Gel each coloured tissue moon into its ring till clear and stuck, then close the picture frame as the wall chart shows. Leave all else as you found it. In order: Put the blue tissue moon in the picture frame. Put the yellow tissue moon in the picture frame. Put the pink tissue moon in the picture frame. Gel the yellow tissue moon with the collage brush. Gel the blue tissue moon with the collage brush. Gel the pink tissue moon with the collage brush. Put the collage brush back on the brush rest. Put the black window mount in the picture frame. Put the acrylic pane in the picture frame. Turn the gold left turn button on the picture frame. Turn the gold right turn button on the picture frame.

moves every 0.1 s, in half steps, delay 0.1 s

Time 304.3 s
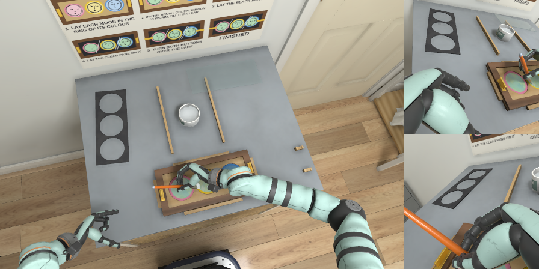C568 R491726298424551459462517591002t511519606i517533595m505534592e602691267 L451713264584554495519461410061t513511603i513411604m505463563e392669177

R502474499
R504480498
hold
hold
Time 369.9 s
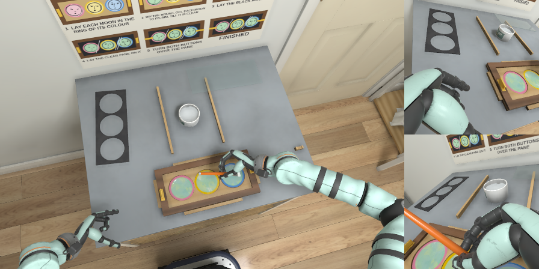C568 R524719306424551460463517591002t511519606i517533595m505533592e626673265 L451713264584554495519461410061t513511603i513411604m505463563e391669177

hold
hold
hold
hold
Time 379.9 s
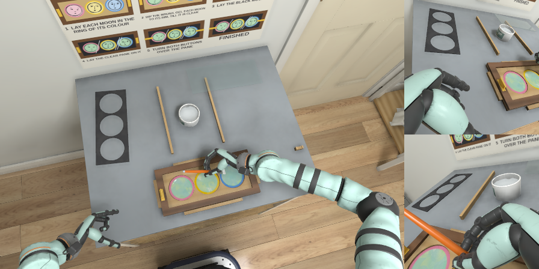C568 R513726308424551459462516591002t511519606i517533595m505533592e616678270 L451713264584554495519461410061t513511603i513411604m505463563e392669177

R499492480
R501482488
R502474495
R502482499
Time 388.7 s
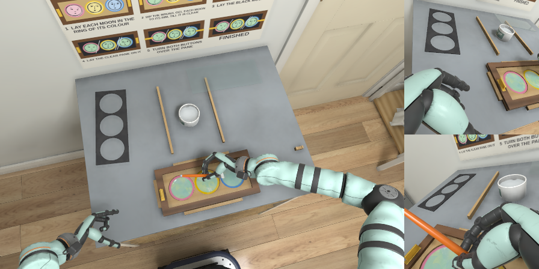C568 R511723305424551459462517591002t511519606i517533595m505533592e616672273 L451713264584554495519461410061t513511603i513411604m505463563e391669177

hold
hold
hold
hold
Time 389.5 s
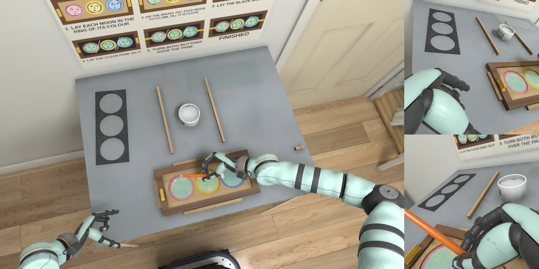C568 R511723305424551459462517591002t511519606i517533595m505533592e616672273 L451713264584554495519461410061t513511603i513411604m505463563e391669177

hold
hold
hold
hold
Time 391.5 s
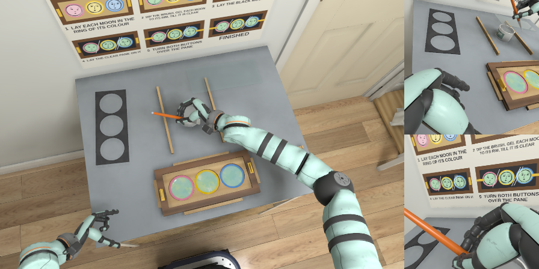C568 R490709352417556498490488599002t511519606i517533595m505533592e584675282 L451713264584554495519461410061t513511603i513411604m505463563e391669177

R480524546512512501500
R492536524507508501500
R499546507
R503542501
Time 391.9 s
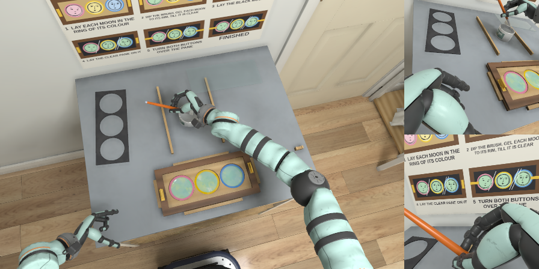C568 R486717359417555505495483598002t511519606i517533595m505533592e572675283 L451713264584554495519461410061t513511603i513411604m505463563e391669177

R504532500
R504516498
hold
R503496496500502500500
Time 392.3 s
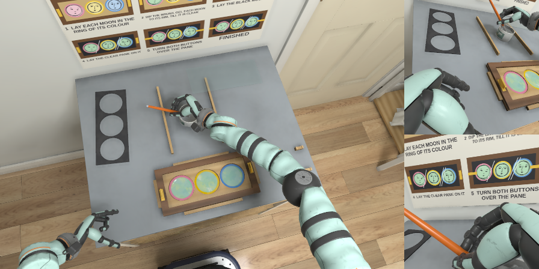C568 R487722359417555506495483598002t511519606i517533595m505533592e568674283 L451714264584554495519461410061t513511603i513411604m505463563e391669177

hold
R502496495
hold
hold
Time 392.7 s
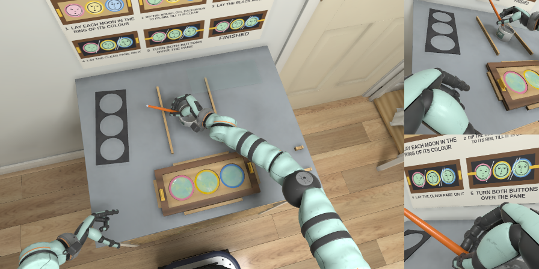C568 R487721359417555506496483598002t511519606i517533595m505533592e569675282 L451713264584554495519461410061t513511603i513411604m505463563e391669177

hold
hold
hold
R505494493
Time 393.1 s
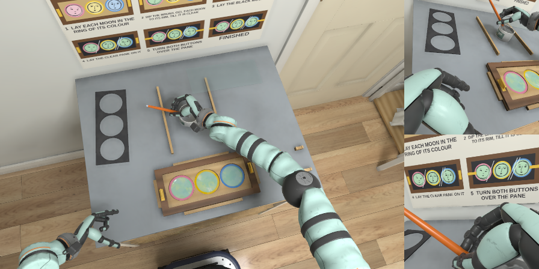C568 R486722359417555506496483598002t511519606i517533595m505533592e569675282 L451713264584554495519461410061t513511603i513411604m505463563e391669177

hold
hold
hold
hold
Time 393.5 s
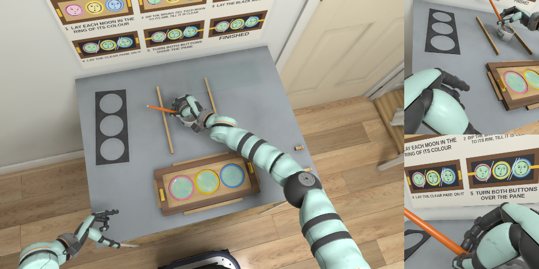C568 R487721359417555506496483598002t511519606i517533595m505533592e570676282 L451713264584554495519461410061t513511603i513411604m505463563e391669177

hold
hold
hold
hold
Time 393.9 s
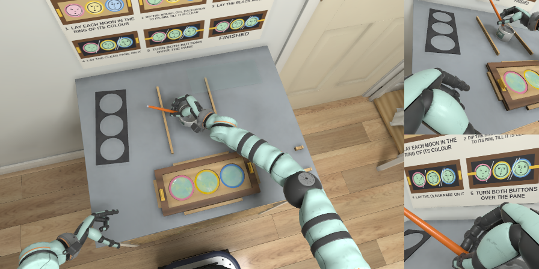C568 R487721359417555506496483598002t511519606i517533595m505533592e570676282 L451713264584554495519461410061t513511603i513411604m505463563e391669177

hold
hold
hold
hold
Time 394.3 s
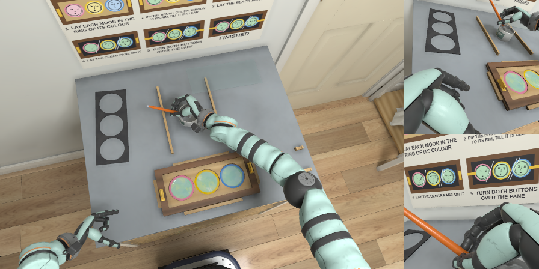C568 R487721359417555506496483598002t511519606i517533595m505533592e570676282 L451713264584554495519461410061t513511603i513411604m505463563e391669177

hold
hold
hold
hold
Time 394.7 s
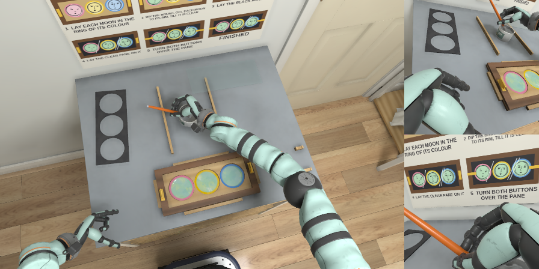C568 R487721359417555506496483598002t511519606i517533595m505533592e570676282 L451713264584554495519461410061t513511603i513411604m505463563e391669177

hold
hold
hold
hold
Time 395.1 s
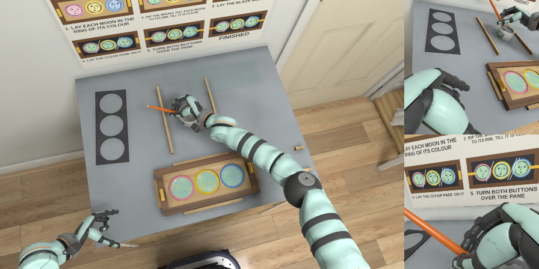C568 R487721359417555506496483598002t511519606i517533595m505533592e570676282 L451713264584554495519461410061t513511603i513411604m505463563e391669177

R503478496
R503460496
R504446496500498500500
R502440490498494501500
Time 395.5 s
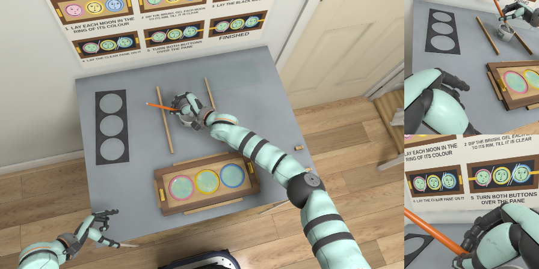C568 R487714359417556506495483598002t511519606i517533595m505533592e574677282 L451713264584554495519461410061t513511603i513411604m505463563e391669177

R508456480491490500500
R519482475481486498500e532464515
R525492470477480498500e526500498
R522492462478474500500e521518492
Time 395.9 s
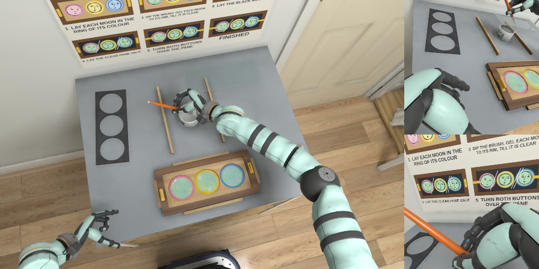C568 R489710355418556494488493599002t511519606i517533595m505533592e579671284 L451714264584554495519461410061t513511603i513411604m505463563e391669177

R522494460476472501500
R523498462476474501500
R531500454479478499500
R543506443481482498500
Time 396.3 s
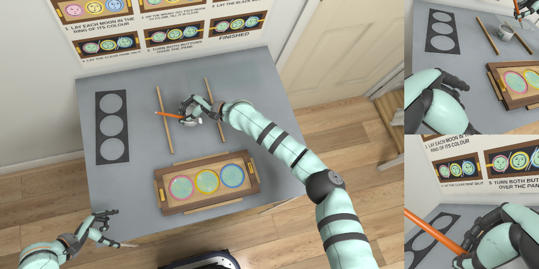C568 R495710345422553467467511594001t511519606i517533595m505533592e586675283 L451714264584554495519461410061t513511603i513411604m505463563e391669177

R552510434488488499500
R558516429496494500500
R559518426
R559518426
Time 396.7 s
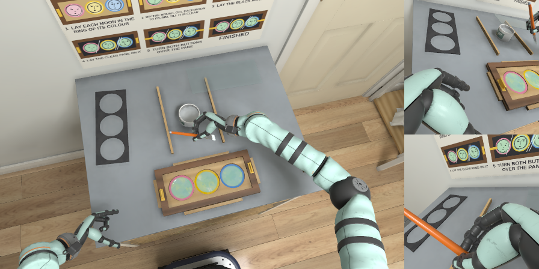C568 R507713329424552460463516591001t511519606i517533595m505533592e604676277 L451713264584554495519461410061t513511603i513411604m505463563e391669177

R559518426
R559520426e572496460
R555520430
R548518438
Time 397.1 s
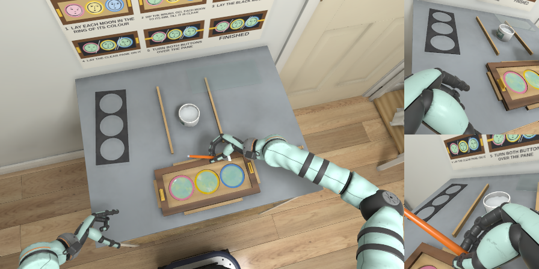C568 R519718314424552460463516591001t511519606i517533595m505533592e620675268 L451713264584554495519461410061t513511603i513411604m505463563e392669177

R532522457
R516526479
R505518493
hold
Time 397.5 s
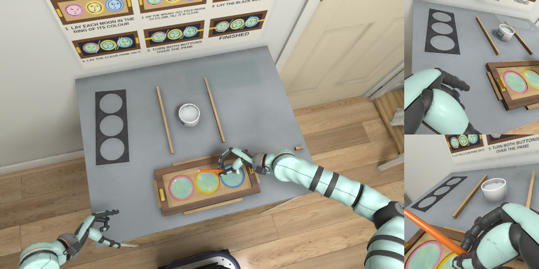C568 R524723308424551460462516591001t511519606i517533595m505533592e624678264 L451713264584554495519461410061t513511603i513411604m505463563e392669177

R501498497
hold
hold
hold
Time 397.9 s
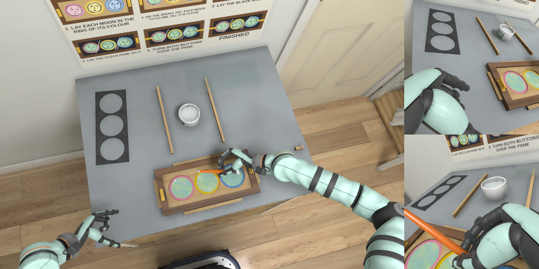C568 R524723308424551459462517591001t511519606i517533595m505533592e624678264 L451713264584554495519461410061t513511603i513411604m505463563e392669177

hold
R498498501
hold
hold
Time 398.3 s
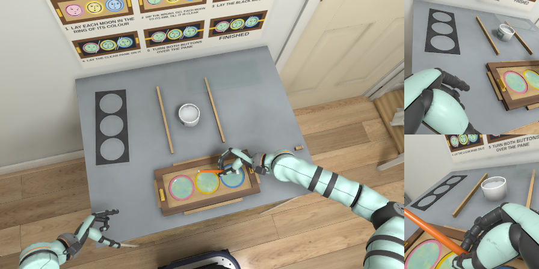C568 R523723308424551459462517591002t511519606i517533595m505533592e624678264 L451713264584554495519461410061t513511603i513411604m505463563e392669177

hold
hold
hold
hold
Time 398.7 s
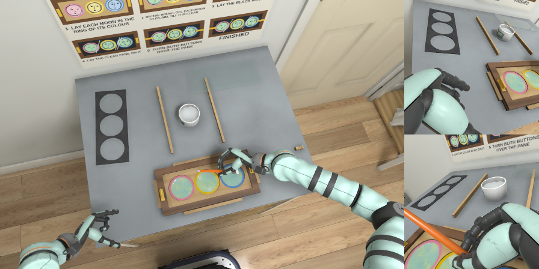C568 R523723308424551459462517591002t511519606i517533595m505533592e624678264 L451713264584554495519461410061t513511603i513411604m505463563e392669177

hold
hold
hold
hold
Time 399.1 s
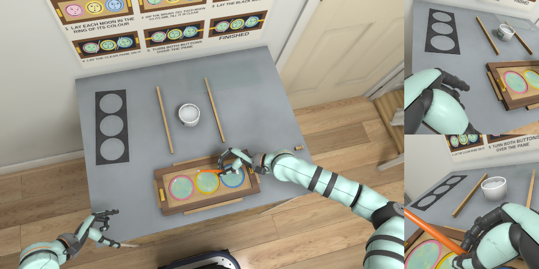C568 R523723308424551459462517591002t511519606i517533595m505533592e624678264 L451713264584554495519461410061t513511603i513411604m505463563e392669177

hold
hold
hold
hold
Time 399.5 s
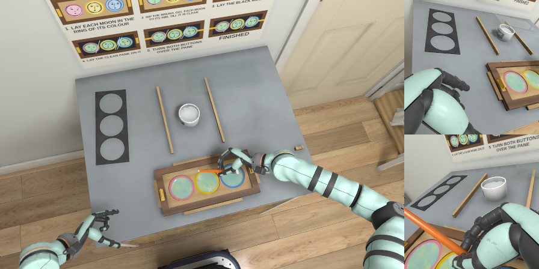C568 R523723308424551459462517591002t511519606i517533595m505533592e624678264 L451713264584554495519461410061t513511603i513411604m505463563e392669177

hold
hold
hold
hold
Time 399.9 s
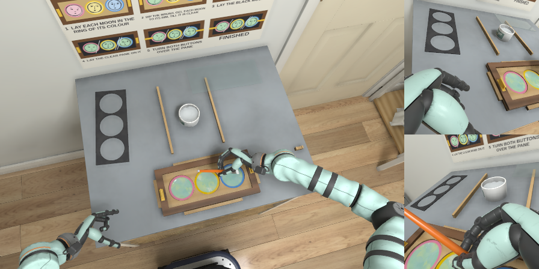C568 R523723308424551459462517591002t511519606i517533595m505533592e624678264 L451713264584554495519461410061t513511603i513411604m505463563e392669177

hold
hold
hold
hold
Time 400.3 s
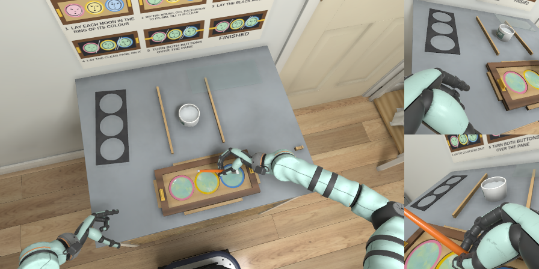C568 R523723308424551459462517591002t511519606i517533595m505533592e624678264 L451713264584554495519461410061t513511603i513411604m505463563e392669177

hold
R511506499
R521516501
R514516502
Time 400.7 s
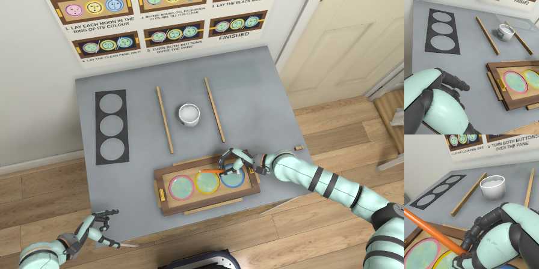C568 R526725309424551459462517591002t511519606i517533595m505533592e624679262 L451713264584554495519461410061t513511603i513411604m505463563e392669177

R501514497
R489508496
R481502494
R477496494
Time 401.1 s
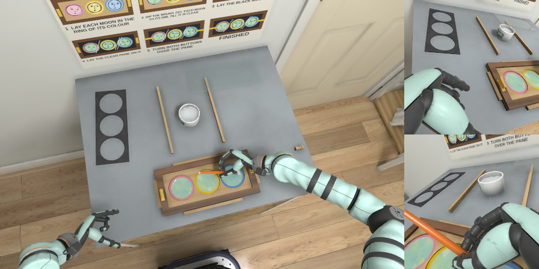C568 R524727308424551459462517591002t511519606i517533595m505533592e622681262 L451713264584554495519461410061t513511603i513411604m505463563e392669177

R477496494
R479498493
R478496491
R478496491
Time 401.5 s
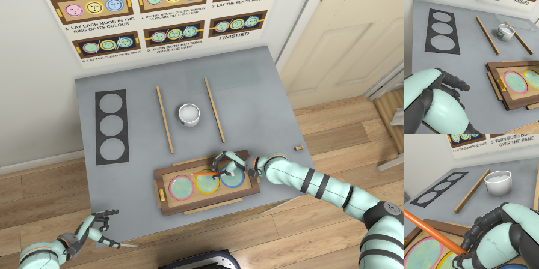C568 R518727307424551459462517591002t511519606i517533595m505533592e620681265 L451713264584554495519461410061t513511603i513411604m505463563e392669177

R479498493
R477496494e485496514
R479496493e485494514
R484494495e489496510
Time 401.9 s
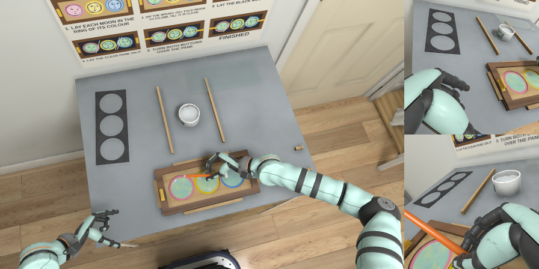C568 R514727306424551459462517591002t511519606i517533595m505533592e617680267 L451713264584554495519461410061t513511603i513411604m505463563e392669177

R489490496
R496482496
R504476496
R526482498
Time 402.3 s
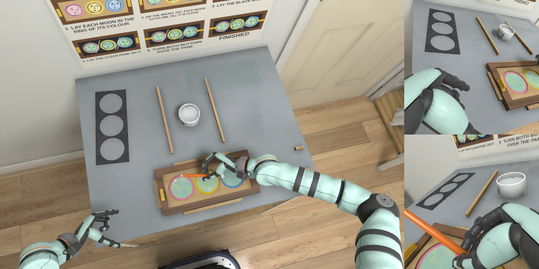C568 R512725305424551459462517591002t511519606i517533595m505533592e616679269 L451713264584554495519461410061t513511603i513411604m505463563e392669177

R551492499
R565496497
R568500497
R544510498
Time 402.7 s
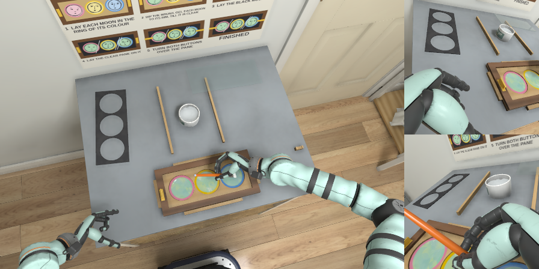C568 R525724306424551460462516591002t511519606i517533595m505533592e626676263 L451713264584554495519461410061t513511603i513411604m505463563e392669177

R514518497
R494514496
R484506495
R479500493
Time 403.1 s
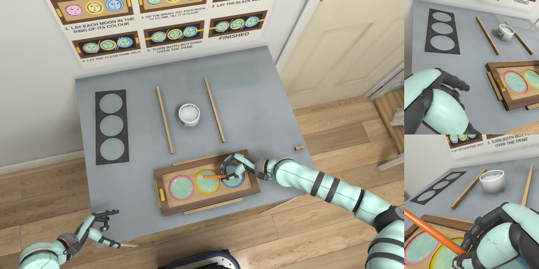C568 R526727305424551459462517591002t511519606i517533595m505533592e626679261 L451713264584554495519461410061t513511603i513411604m505463563e392669177

R476496492
R476496492
R477496494
R479498493
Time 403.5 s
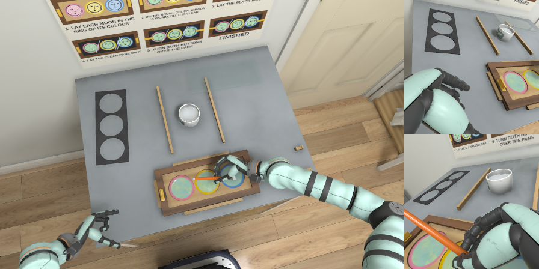C568 R520727304424551459462516591002t511519606i517533595m505533592e622678265 L451713264584554495519461410061t513511603i513411604m505463563e392669177

R476498492e484494517
R476496492e484496517
R479496493e484500512
R481494494
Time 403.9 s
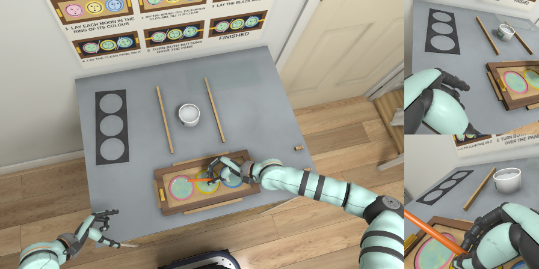C568 R514727302424551459462517591002t511519606i517533595m505533592e619678268 L451713264584554495519461410061t513511603i513411604m505463563e391669177

R487490495
R494482496
R504474498
R526482498
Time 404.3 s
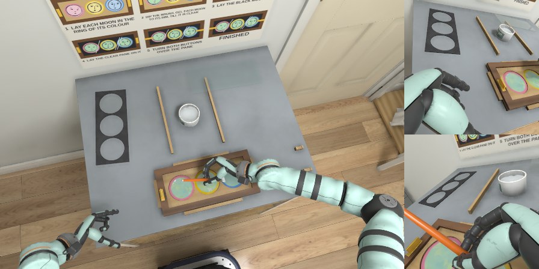C568 R512725302424551459462517591002t511519606i517533595m505533592e618678268 L451713264584554495519461410061t513511603i513411604m505463563e391669177

R547494499
R559498497
R560502499
R538510499
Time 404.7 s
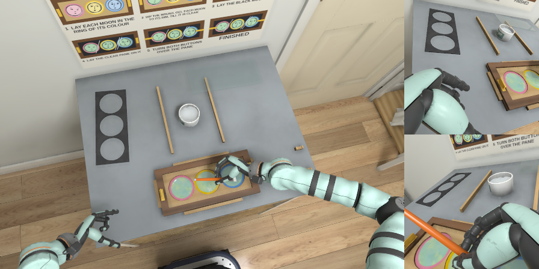C568 R524724302424551460462517591002t511519606i517533595m505533592e626673264 L451713264584554495519461410061t513511603i513411604m505463563e391669177

R510516497
R491512496
R484506495
R481500494
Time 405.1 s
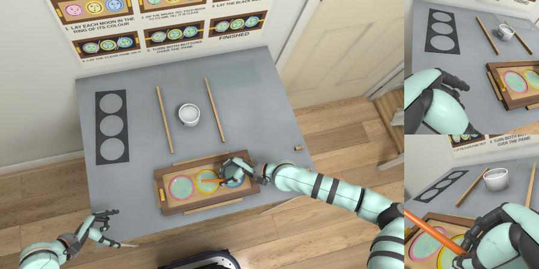C568 R524727302424551459462517591002t511519606i517533595m505533592e626676263 L451713264584554495519461410061t513511603i513411604m505463563e392669177

R479498493
R477496494e484488521
R476496492e482488522
R478496491e483496515
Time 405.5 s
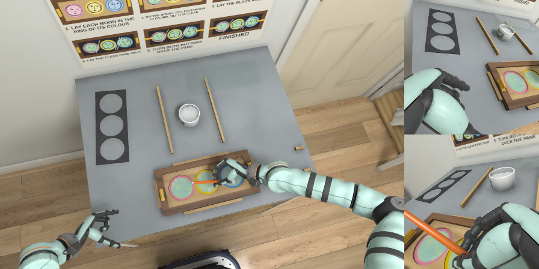C568 R520727301424551459462517591002t511519606i517533595m505533592e623675266 L451713264584554495519461410061t513511603i513411604m505463563e391669177

R479496493e485502510
R483494493
R488492495
R496482497
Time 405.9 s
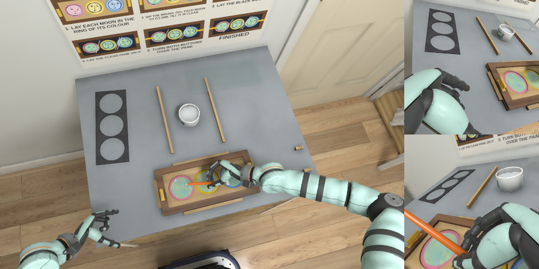C568 R515727300424551459462517591002t511519606i517533595m505533592e620675268 L451713264584554495519461410061t513511603i513411604m505463563e392669177

R501474497
R501482497
hold
hold
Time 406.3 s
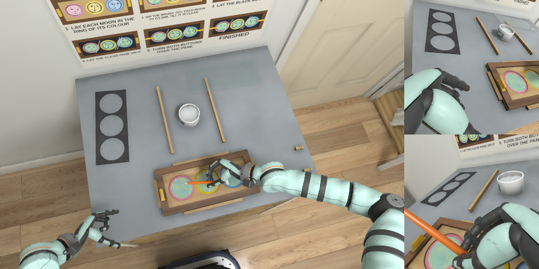C568 R515724300424551459462517591002t511519606i517533595m505533592e621675268 L451713264584554495519461410061t513511603i513411604m505463563e392669177

R501496497
hold
hold
hold
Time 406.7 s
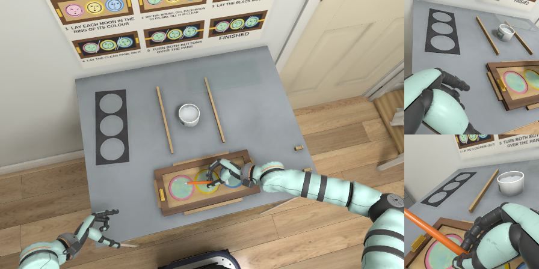C568 R515723300424551459462517591002t511519606i517533595m505533592e621674268 L451713264584554495519461410061t513511603i513411604m505463563e392669177

R515498517e502484508
R531498536e504486504
R539498547
R542500548
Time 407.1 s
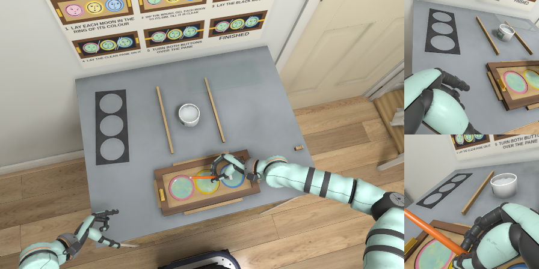C568 R520724307424551459462517591002t511519606i517533595m505533592e622673268 L451713264584554495519461410061t513511603i513411604m505463563e392669177

R529510530
R509516509
R495512498
R487506495
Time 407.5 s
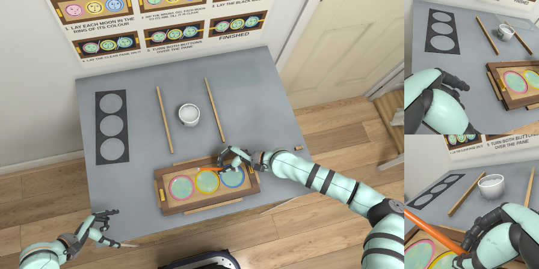C568 R523726311424551459462517591002t511519606i517533595m505533592e622678266 L451713264584554495519461410061t513511603i513411604m505463563e392669177

R479500495
R476498492
R478496491
R479498493
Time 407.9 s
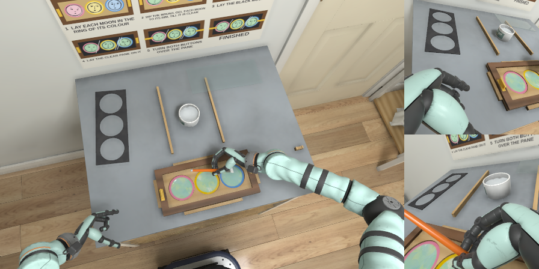C568 R518727310424551459462517591002t511519606i517533595m505533592e619678268 L451713264584554495519461410061t513511603i513411604m505463563e392669177

R477496494
R479496493
R483494493
R488490495
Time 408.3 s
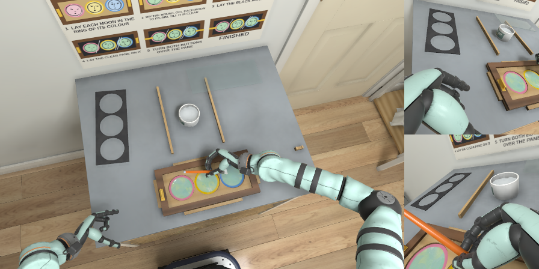C568 R514727309424551459462517591002t511519606i517533595m505533592e616677270 L451713264584554495519461410061t513511603i513411604m505463563e392669177

R495480498
R501476497
R501482497e502482508
hold
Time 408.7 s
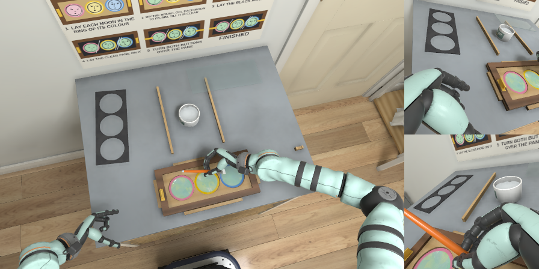C568 R513724309424551459462517591002t511519606i517533595m505533592e616673272 L451713264584554495519461410061t513511603i513411604m505463563e392669177

hold
hold
hold
hold
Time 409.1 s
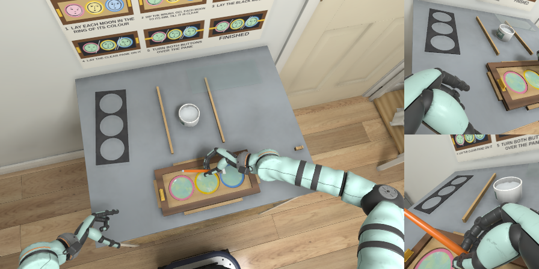C568 R513723309424551459462517591002t511519606i517533595m505533592e616672273 L451713264584554495519461410061t513511603i513411604m505463563e391669177

hold
R501496497
hold
hold
